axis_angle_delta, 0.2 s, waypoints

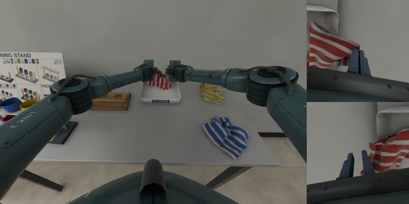R 781 -101 137, 92 16 -35, -35 0 -94, 20. L 784 9 140, 93 -15 -34, 34 0 94, 2. Base. Head 0 43. Camera 112 0 478, 73 0 -68, 0 -100 0

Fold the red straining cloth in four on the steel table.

right position: 0.0 0.0 0.2; rotation: -0.74 -0.40 -0.54 0.1; gripper: 2.3
left position: 0.0 0.0 0.0; rotation: 0.44 0.64 -0.63 0.2; gripper: 0.0
base: 0.0 0.0 0.0
head: 0.2 0.0
